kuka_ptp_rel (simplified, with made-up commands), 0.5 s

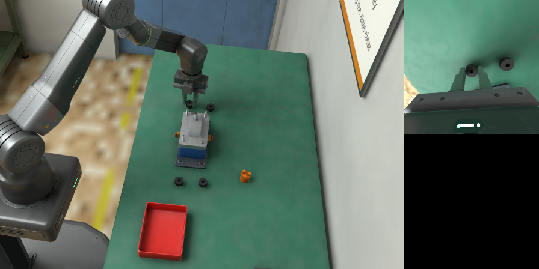R joints -55 59 67 0 54 -27, 459 462 26, 0 0 -100, 99 -13 0, 26. Torso joints 513. Base. Camera 591 -696 1175, -4 66 -75, 99 14 6

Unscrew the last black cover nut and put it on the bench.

PTP_REL {A1 0.00, A2 -0.13, A3 0.42, A4 -0.22, A5 -0.71, A6 0.13}
GRIP(56.3)
